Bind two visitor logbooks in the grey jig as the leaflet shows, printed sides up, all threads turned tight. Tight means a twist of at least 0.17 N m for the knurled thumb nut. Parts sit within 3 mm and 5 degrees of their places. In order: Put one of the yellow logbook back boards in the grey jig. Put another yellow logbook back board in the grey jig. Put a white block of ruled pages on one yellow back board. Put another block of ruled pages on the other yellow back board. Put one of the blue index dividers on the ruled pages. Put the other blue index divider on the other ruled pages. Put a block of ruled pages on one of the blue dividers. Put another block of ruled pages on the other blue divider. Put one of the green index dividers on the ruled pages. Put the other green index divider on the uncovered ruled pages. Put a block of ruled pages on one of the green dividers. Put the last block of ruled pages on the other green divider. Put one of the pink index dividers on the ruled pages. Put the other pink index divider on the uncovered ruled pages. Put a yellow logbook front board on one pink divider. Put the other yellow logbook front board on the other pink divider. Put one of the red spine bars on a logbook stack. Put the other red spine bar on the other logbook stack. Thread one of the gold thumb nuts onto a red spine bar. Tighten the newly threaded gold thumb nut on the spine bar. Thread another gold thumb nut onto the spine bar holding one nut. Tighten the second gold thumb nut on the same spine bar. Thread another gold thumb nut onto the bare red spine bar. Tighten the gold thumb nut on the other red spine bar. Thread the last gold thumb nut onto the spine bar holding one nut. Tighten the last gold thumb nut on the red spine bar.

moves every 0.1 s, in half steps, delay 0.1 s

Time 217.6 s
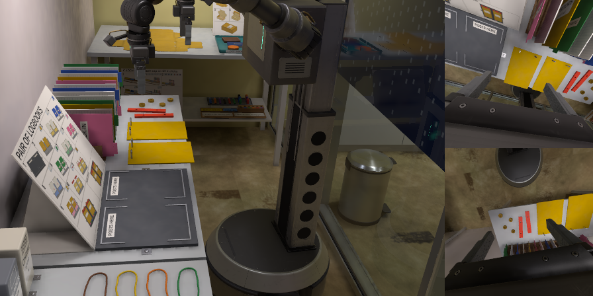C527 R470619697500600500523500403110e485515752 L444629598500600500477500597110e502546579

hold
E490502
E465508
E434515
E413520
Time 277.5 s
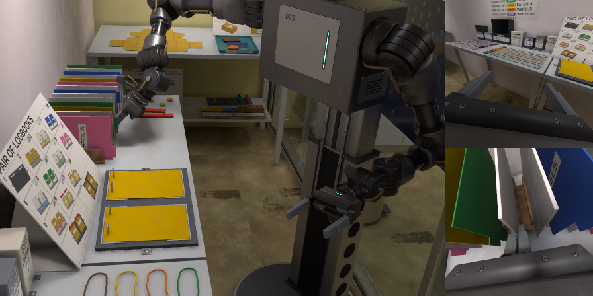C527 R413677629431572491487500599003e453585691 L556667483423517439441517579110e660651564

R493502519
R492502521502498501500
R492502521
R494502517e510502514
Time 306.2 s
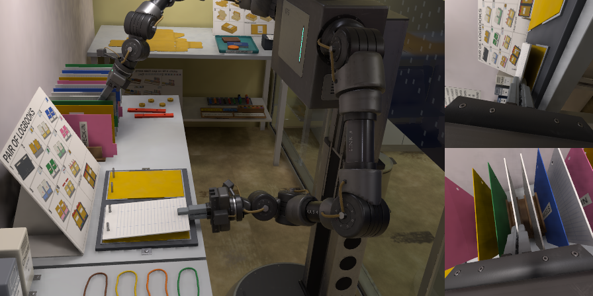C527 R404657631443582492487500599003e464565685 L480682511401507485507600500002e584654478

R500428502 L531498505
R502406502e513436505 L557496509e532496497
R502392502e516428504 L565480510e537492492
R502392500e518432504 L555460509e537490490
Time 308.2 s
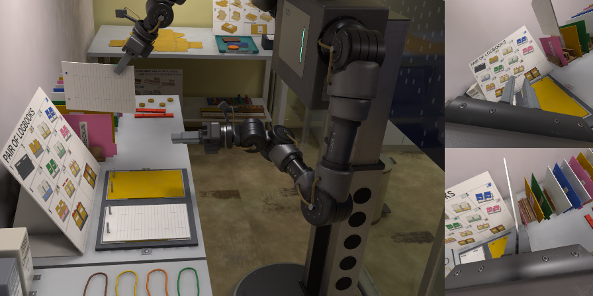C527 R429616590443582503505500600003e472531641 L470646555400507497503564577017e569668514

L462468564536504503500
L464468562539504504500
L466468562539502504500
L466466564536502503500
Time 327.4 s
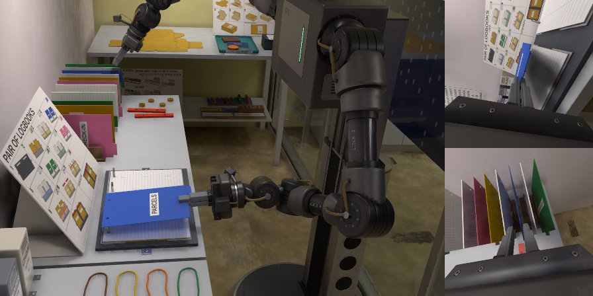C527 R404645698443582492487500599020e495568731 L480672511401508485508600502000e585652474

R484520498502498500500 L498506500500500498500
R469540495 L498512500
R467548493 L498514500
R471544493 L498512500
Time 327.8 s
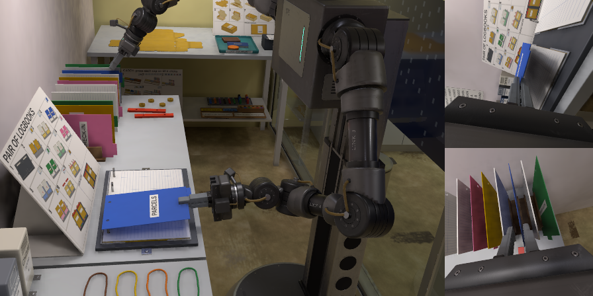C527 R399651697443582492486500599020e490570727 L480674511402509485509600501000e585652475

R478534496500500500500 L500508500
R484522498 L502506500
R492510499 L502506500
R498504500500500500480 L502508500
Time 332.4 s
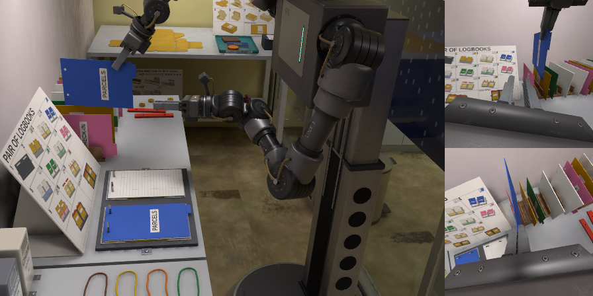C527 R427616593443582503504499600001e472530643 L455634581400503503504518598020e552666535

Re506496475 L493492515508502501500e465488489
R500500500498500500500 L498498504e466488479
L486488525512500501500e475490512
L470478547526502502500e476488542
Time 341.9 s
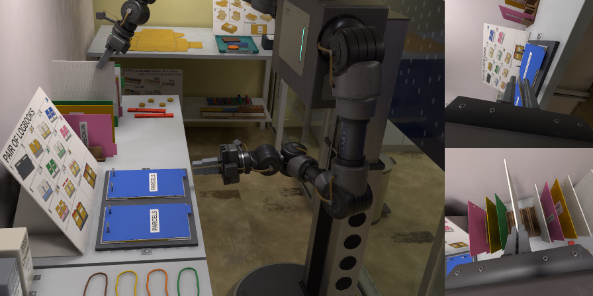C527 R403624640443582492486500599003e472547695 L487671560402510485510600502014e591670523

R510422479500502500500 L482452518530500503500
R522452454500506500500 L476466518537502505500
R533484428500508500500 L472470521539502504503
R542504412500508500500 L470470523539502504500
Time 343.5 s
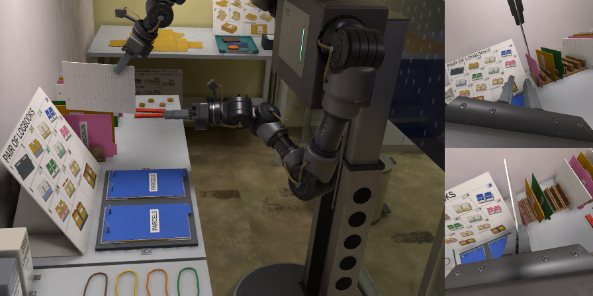C527 R428616590443582502505501600003e472530641 L462641580400507501504547588020e567668542

L470468521538502502500e461490514
L470468521539504504500e446488499
L472470523535502505500e437486488
L481480516522502502500e442488481
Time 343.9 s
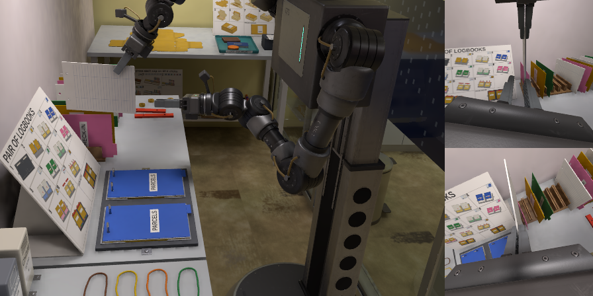C527 R429616590443582502505500600003e472531641 L455634585400503504504521598020e556666543

L493492507e456490476
L498498500502500500500e463490475
L491488507512500501500e467488491
L475478516526502503500e460484504
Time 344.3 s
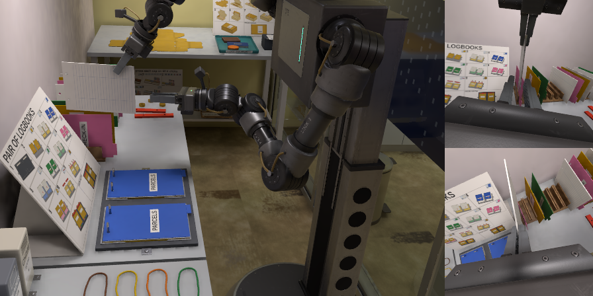C527 R428616590443582502505501600003e472530641 L453632587400502504505513599020e548664539

L458482518522502502500e454482502
L445492511e454480498
L442498504e459480496
L446500501e463482495
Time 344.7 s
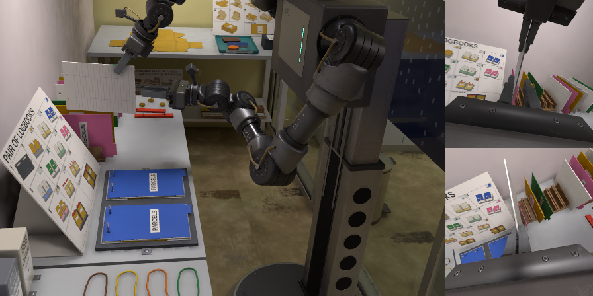C527 R428616590443582502505501600003e472530641 L444629590400501505505501600020e538660539

L458498500
L472498501
R500498500 L486500501
hold
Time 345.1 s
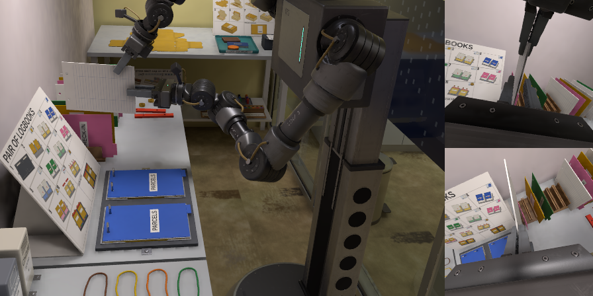C527 R428616590443582502505501600003e473531641 L435629590400501505505501600020e534657539

hold
L502500500500500500480
hold
hold
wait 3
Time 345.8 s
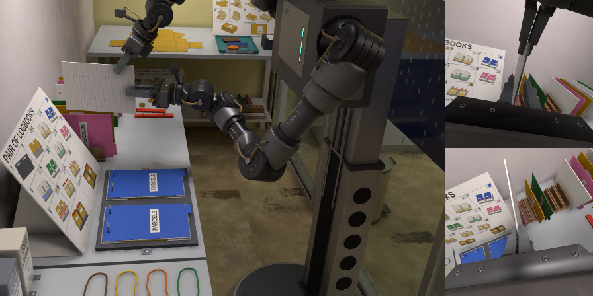C527 R428616590443582502505501600003e473531641 L435630590400501505505501600020e534657539

hold
hold
hold
hold
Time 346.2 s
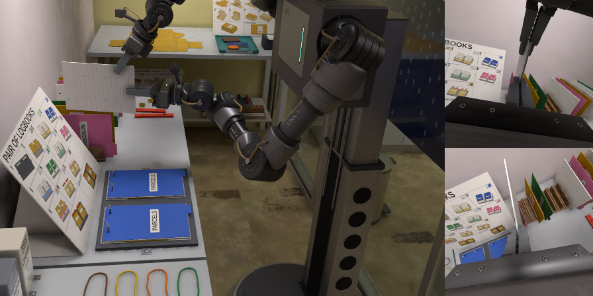C527 R428616590443582502505500600003e473531641 L435630590400501505505501600002e534657539

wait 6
R500500498500500500518
hold
hold
hold
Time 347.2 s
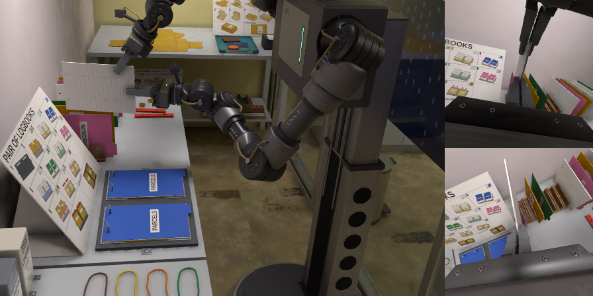C527 R428616590443582503505500600017e473531641 L435630590400501505505501600002e534657539

hold
hold
R506492501
R518474500
R528460499e528454495 L507500491494500501500
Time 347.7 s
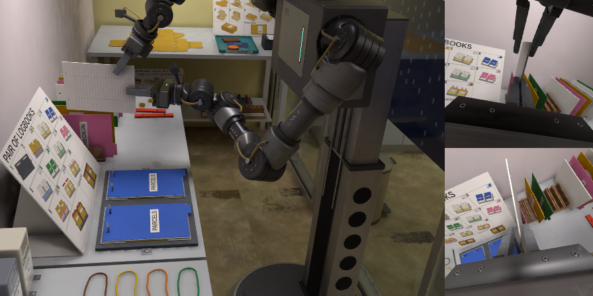C527 R429615590443582502505500600021e473529641 L435630590400501505505501600002e534657539

R532456499e535446493 L520506474480498500500
R528464497 L530512459468498499500
R516480496 L533514451464498497500
R496498517 L532514453463498495500
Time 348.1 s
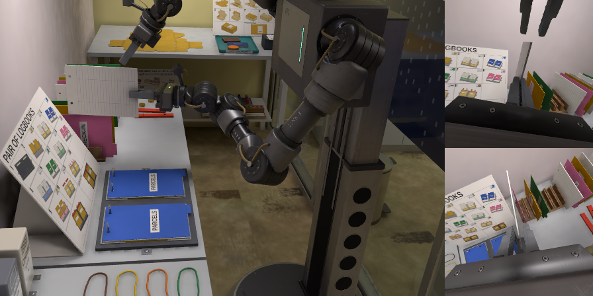C527 R435607589443582502505500600021e479521641 L440631584400503504505517598002e537659532

R475508559500496500500 L530516455463498495500
R463512594500492500500 L530514457464496497500e516508462
R462512608498492500500 L530514457464496497500
R464512608500492500500 L532514457464498497500
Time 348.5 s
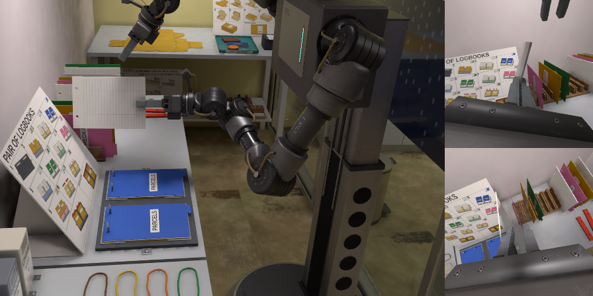C527 R429608603443582501501500600021e476523658 L446634574400506501504543590002e541661525

R464510604500492500500 L532514453464498497500e542518478
R463510598500492500500 L531514451466498499500e549518485
R465510600500494500500 L532514453466496499500e548516481
R464512604500494500500 L530516453464496497500e550514481
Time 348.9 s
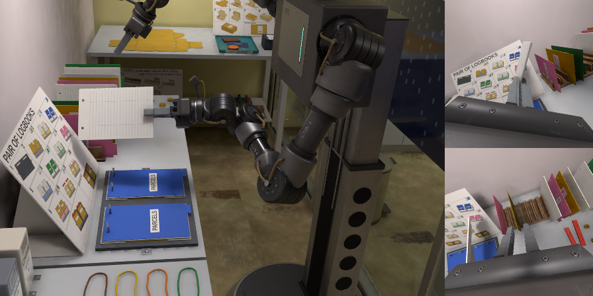C527 R421611625443582497495500600021e476528682 L453638564400509498504565576002e550664520

R464512602500492500500e518546607 L528518455464498497500e550514481
R465516598500492500500 L531524447464498497500e547510461
R468520589500492500500 L538534430466498497500e550500433
R471530577500494502500e517558575 L542542418468498497500e556492412
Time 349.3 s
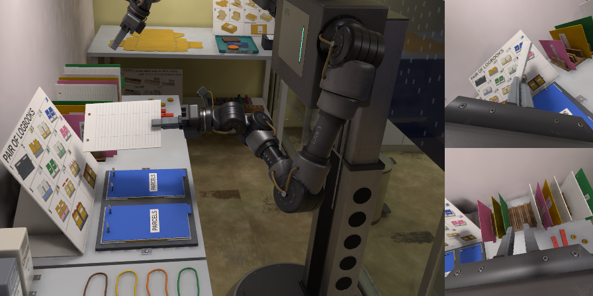C527 R414614646443582494490501599021e481537703 L460642553401510494505583556002e561666511

R478542560500496502500e510566559 L542548414468498499500e557486408
R482562548500496500500 L540552414468498499500e555478408
R487582531500498500500 L538554416466498497500e554472412
R494600519 L540554416466498497500e552466419
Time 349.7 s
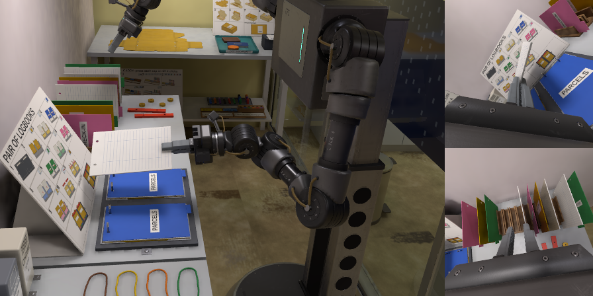C527 R409625658443582492486501599021e481550712 L469653535401510490506594534002e573662491

R498606504e482568504 L540554416468498497500e551464425
R502588500e486566505 L538552416468498497500e546462433
R502546500e494540505 L536552418466496497500e541464444
L532550435472498497500
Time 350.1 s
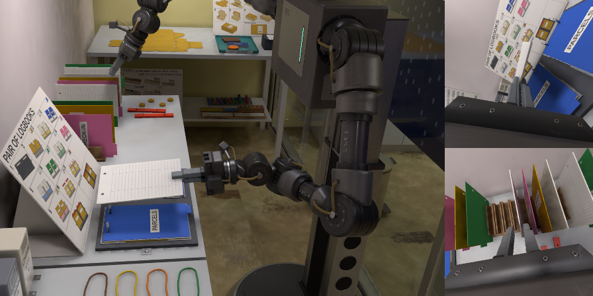C527 R409644660443582492486500599021e479562713 L477664517401510487508599510002e583654477

R502498500 L519542464
L509530485
L502514498500498500500
hold
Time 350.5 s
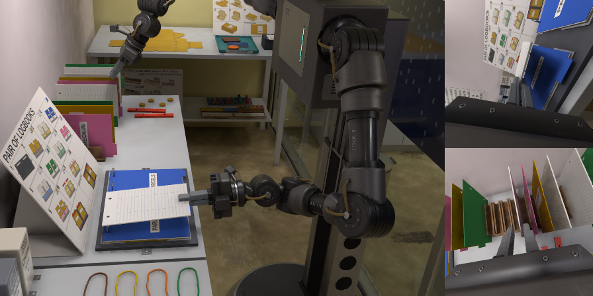C527 R409644660443582492486500599021e479562713 L481672510402509485509600501002e585652474

R500500500
hold
hold
hold
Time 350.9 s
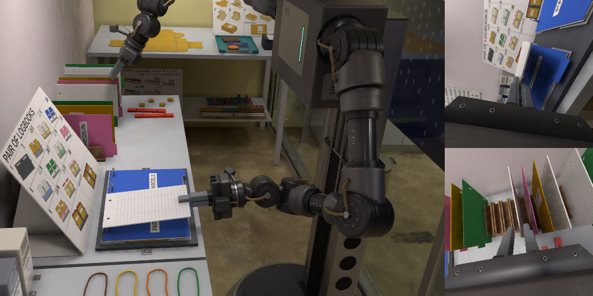C527 R409644660443582492486501599021e479562713 L480672510402509484509600501002e585652475

L498500500
hold
hold
hold
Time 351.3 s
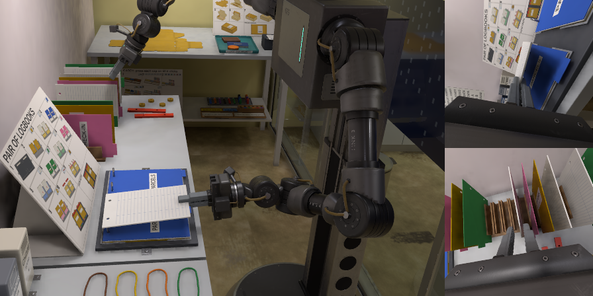C527 R409645660443582492486501599021e479562713 L480672510402509484509600501002e585652475

R486520497 L500506498500500502500
R472542497 L500512498
R468550497 L498514498
R470544497 L498510500
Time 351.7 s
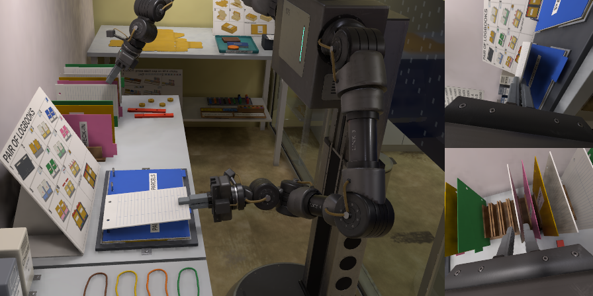C527 R404651659443582492486500599021e476566710 L480674510402509484509600501002e585653475

R478534498 L500508500
R486522497 L502506500
R494510499 L502506500
R498504500502500500480 L502508500
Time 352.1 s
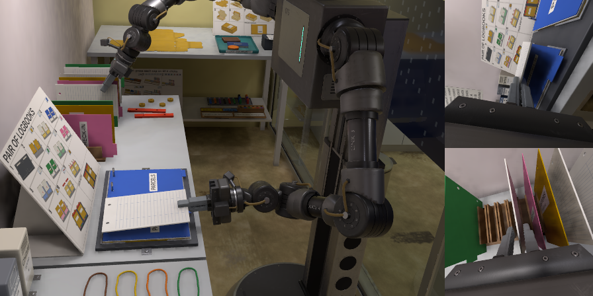C527 R400657659443582492486501599021e474570707 L480676510402509484509600501002e585653476

L502510500
L500512500
L500510500
L500506502
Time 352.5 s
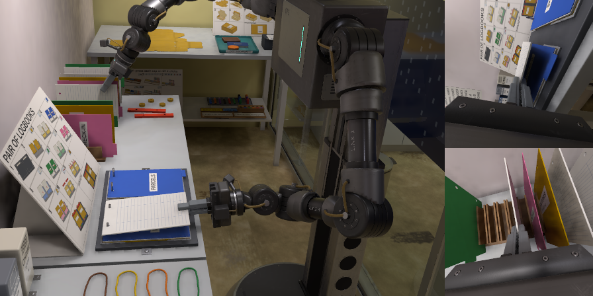C527 R400657659444582493486500599003e474570707 L480678510402509485509600501002e585653476

L500508502
L500510500
L500510498
L502508500502500498500
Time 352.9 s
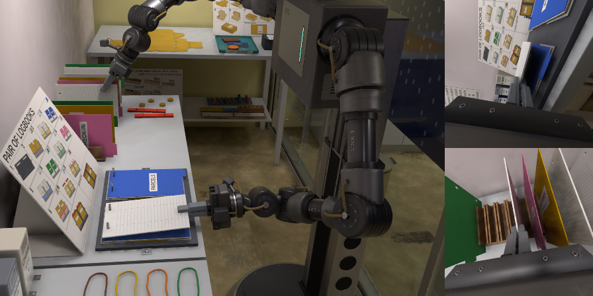C527 R400657659444582493487500599003e474570707 L480680510402509485509600501002e585654477

L502506500
R500498500 L500502500500500500500
hold
hold
hold
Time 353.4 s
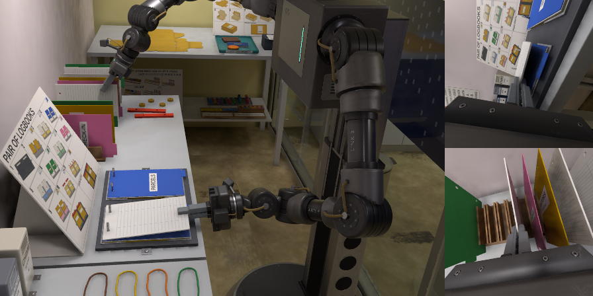C527 R400657659444582492486500599003e474570707 L480681510402510485510600501002e585654477

R500480500 L500498500500500500512
R500456500 L506500499
R500426500 L532500503
R502402500e513442507 L559496508
